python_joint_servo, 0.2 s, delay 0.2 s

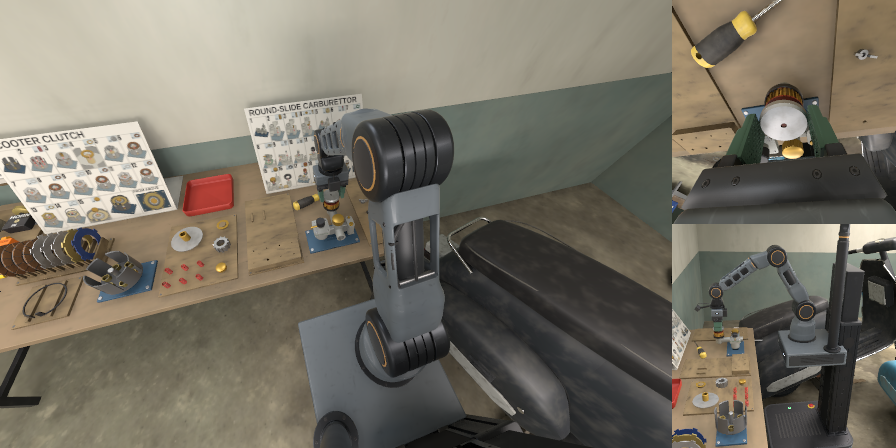R joints -1 23 103 0 54 2, 509 10 115, 0 0 -100, -2 -100 0, 55. Torso joints 459. Base. Head -17 54. Camera 10 145 650, 57 -17 -80, -29 -96 0
arm.servo_j([-0.021, 0.396, 1.797, 0.004, 0.946, 0.040])
arm.gripper.move(0.055)
torso.move(0.459)
base.move(0.000, 0.000, 0.000)
head.move(-0.295, 0.935)

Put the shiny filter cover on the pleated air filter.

arm.servo_j([-0.022, 0.407, 1.808, 0.004, 0.925, 0.041])
arm.gripper.move(0.041)
